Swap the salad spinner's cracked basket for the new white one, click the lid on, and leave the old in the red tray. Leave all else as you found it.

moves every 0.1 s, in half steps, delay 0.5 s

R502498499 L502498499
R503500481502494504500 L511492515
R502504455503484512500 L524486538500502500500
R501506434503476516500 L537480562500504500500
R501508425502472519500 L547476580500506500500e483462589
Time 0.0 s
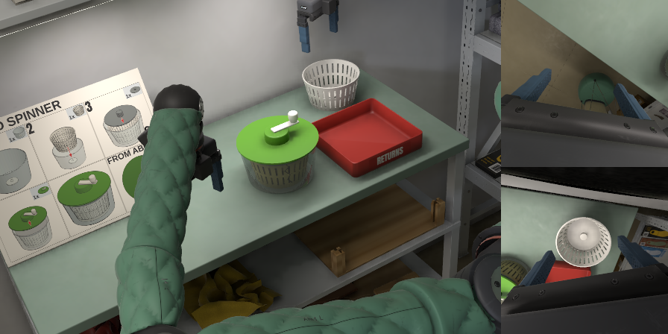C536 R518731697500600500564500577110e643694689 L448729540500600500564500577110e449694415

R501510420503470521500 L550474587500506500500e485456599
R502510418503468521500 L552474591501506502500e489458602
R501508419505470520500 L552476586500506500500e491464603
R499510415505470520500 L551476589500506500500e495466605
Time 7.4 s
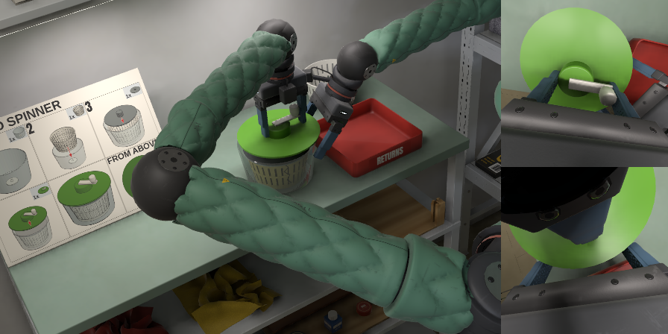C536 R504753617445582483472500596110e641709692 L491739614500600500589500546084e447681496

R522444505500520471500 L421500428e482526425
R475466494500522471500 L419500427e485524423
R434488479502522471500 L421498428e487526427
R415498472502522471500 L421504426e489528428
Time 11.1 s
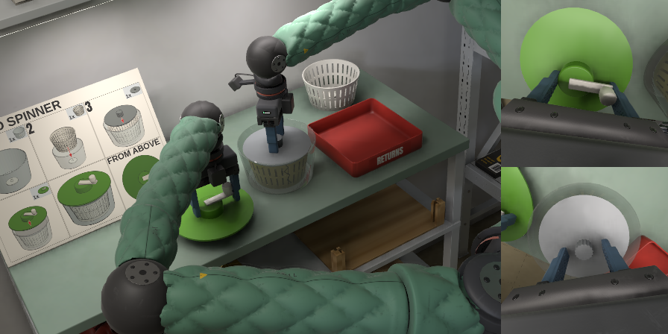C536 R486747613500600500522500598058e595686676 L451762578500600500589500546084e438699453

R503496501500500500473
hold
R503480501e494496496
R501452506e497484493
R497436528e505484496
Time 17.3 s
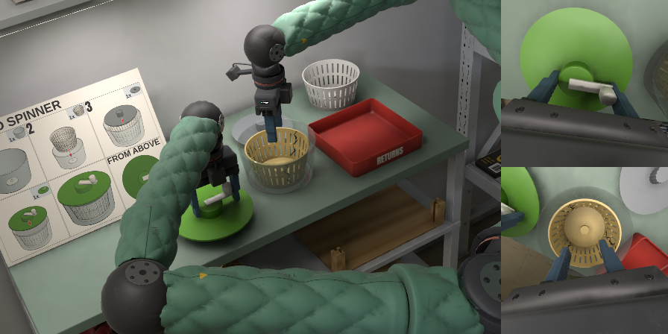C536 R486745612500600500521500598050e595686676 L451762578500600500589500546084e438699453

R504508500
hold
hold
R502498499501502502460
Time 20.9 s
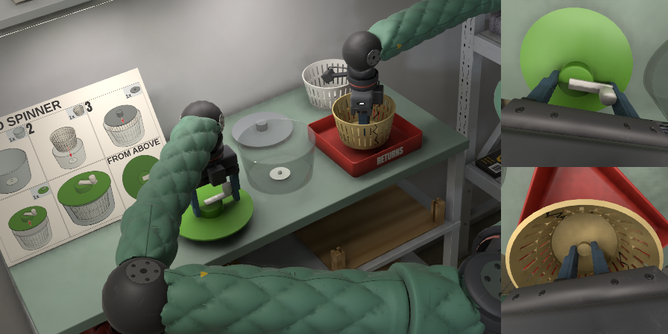C536 R538765635500600500522500598023e651702691 L451762579500600500589500546084e438699453

R500498500
hold
hold
hold
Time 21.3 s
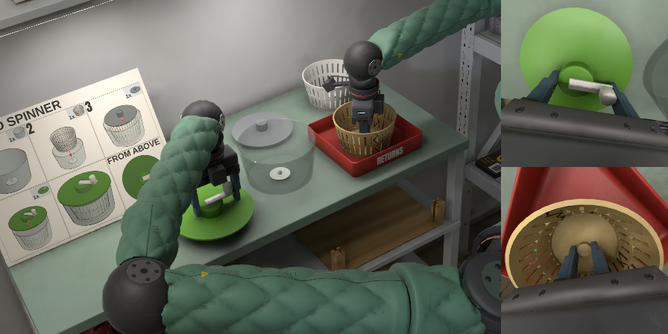C536 R538768635500600500522500598023e650703691 L452762578500600500589500546084e438699453

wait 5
R502498499500500500527
hold
hold
hold
R501496497
hold
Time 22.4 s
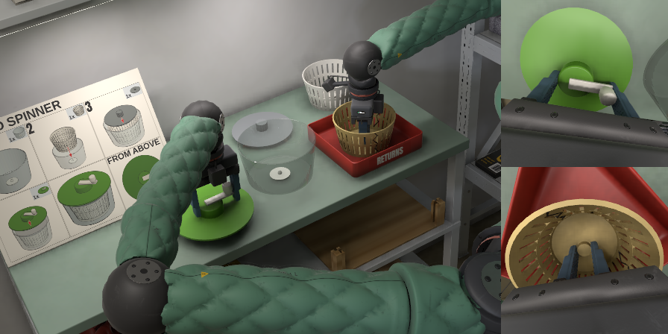C536 R538768636500600500522500598023e650703691 L452762578500600500589500546084e438699453

R501480497
R501452497
R501422502
R498400510e500462491
R491404533
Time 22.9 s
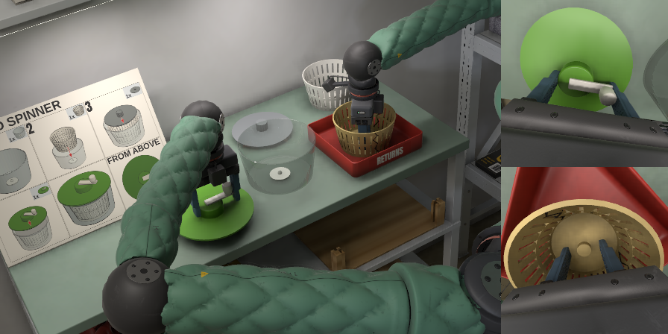C536 R538768636500600500522500598050e650703691 L452762579500600500589500546084e438699453

R483430565
R476462594
R473486606e497510503
R472498609e493510503
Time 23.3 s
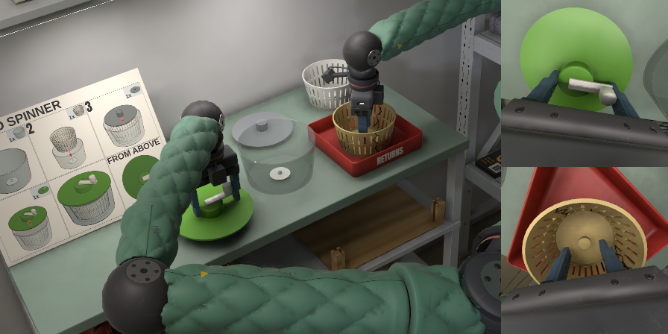C536 R538757636499600500522500598050e652698690 L452762579500600500589500546084e438699453

R472500609e486512504
R473502606e480514505
R472500609e476512504
R475500597e473510503
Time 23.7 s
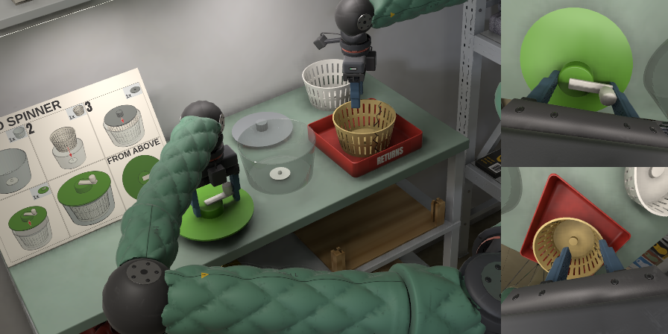C536 R533744651500600500522500598050e654697690 L451762578500600500589500546084e438699453

R478500582e469510503
R484500553e472504502
R494498520e481506502
Re487504501
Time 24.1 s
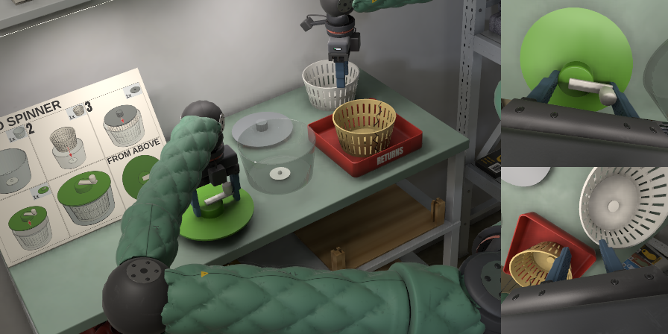C536 R527745674500600499522501598050e652699690 L452762579500600500589500546084e438699453

hold
hold
hold
R499498498
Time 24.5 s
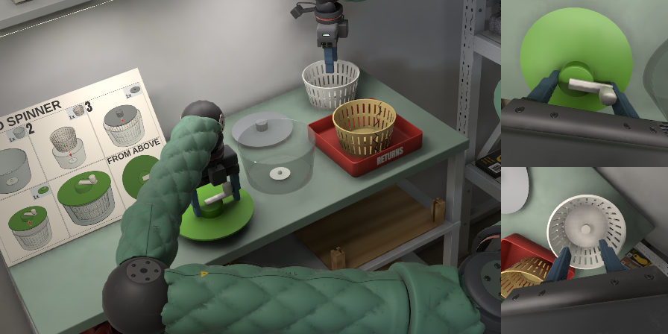C536 R523745690500600499522501598050e650699691 L452762579500600500589500546084e438699453

R497498497
hold
hold
hold
R501524497
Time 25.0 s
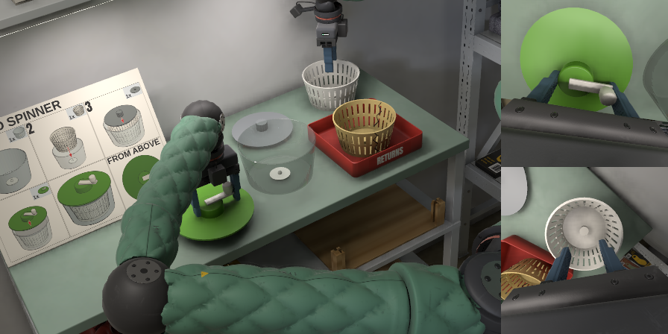C536 R523745690500600500522500598050e650699691 L452762579500600500589500546084e438699453

R501554497
R501580497
R501588497e488536508
R501578497e487528506
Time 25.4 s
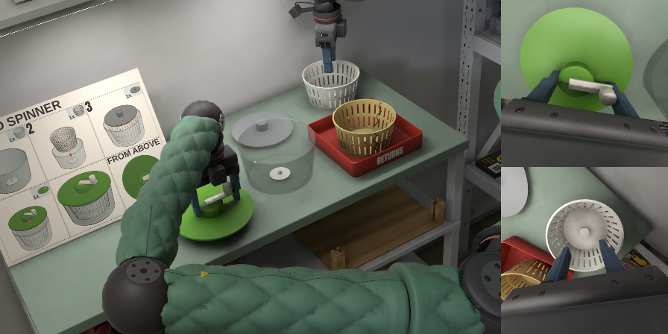C536 R523746690500600500522500598050e649699691 L452762579500600500589500546084e438699453

R501554497
R501526497
hold
hold
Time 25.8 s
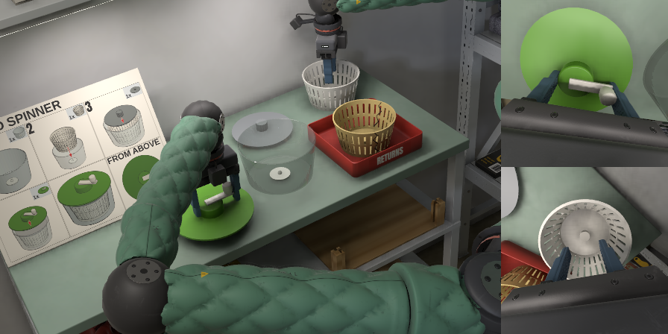C536 R522758690500600500522500598050e650706692 L452762579500600500589500546084e438699453

hold
hold
R501496497500500500460
R501496497500500500460
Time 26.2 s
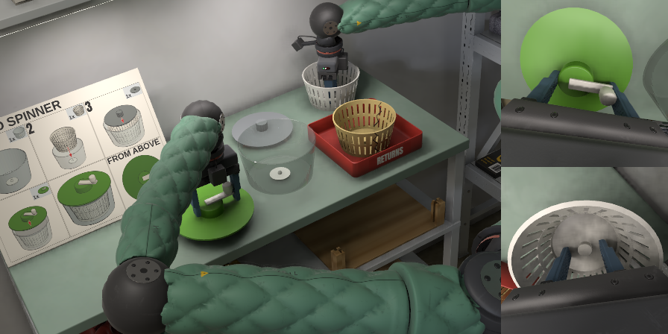C536 R523769690500600500522500598050e650708692 L452762579500600500589500546084e438699453

R501496497500500500460
R502498499500500500474
hold
hold
R499482498
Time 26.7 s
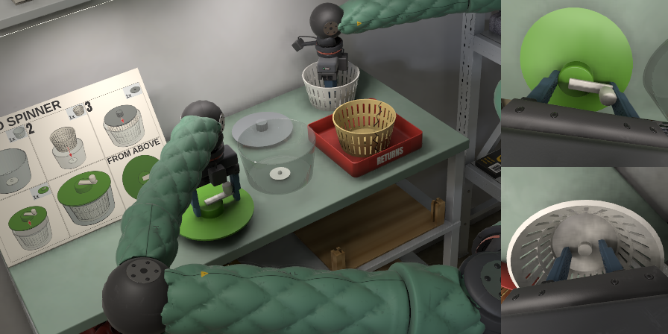C536 R523769689500600500522500598026e650708692 L452762579500600500589500546084e438699453

R499454498
R501422497
R501400497e484468494
R499396494e479460492
R497394488e476460491
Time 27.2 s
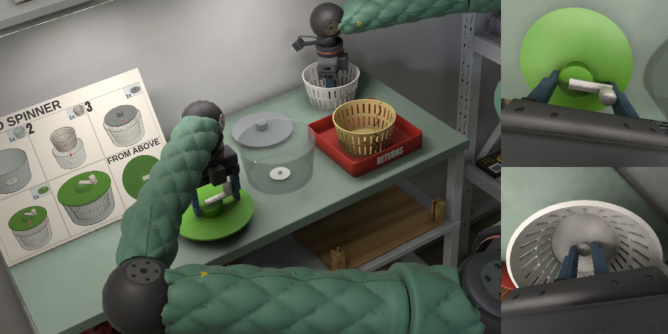C536 R523768690500600500522500598023e650708692 L452762579500600500589500546084e438699453

R486408469e465464491
R473440440e453472493
R461470414e438478493
R457488405e433484493
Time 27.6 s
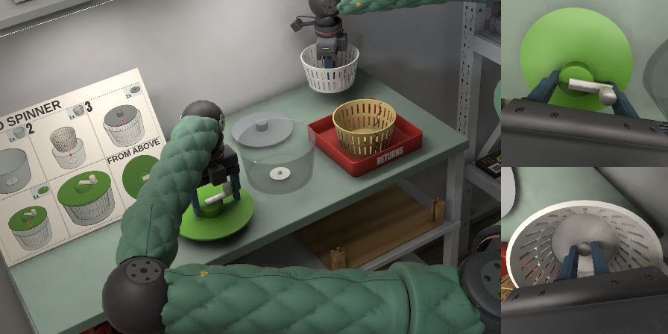C536 R523750689500600500522500598023e649701691 L452762579500600500589500546084e438699453

R455494400e431486492
R456496402e428488491
R456496403e424488488
R456496403e424488486
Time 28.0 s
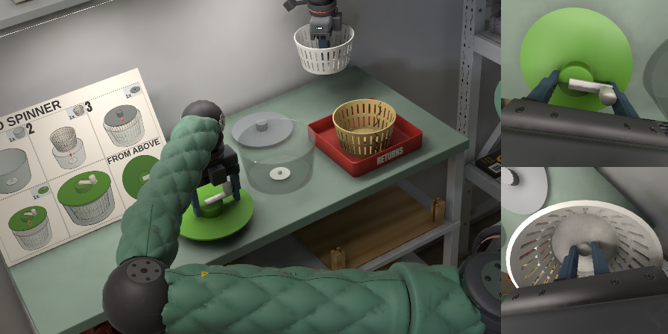C536 R517737679500600500522500598023e643694689 L452762579500600500589500546084e438699453

R456496402e422486483
R457496405e421488481
R457498405e420490479
R456498403e417492476
